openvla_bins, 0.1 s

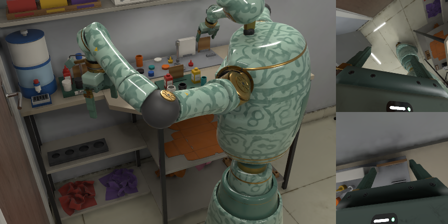R 221 -438 2061, -14 48 86, 93 -24 28, 92. L -195 -25 1062, 3 83 56, 39 -52 76, 110. Base. Camera 889, -3 -83 -56

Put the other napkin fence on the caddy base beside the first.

127 129 132 128 128 127 213 128 128 128 128 128 128 255 128 128 128
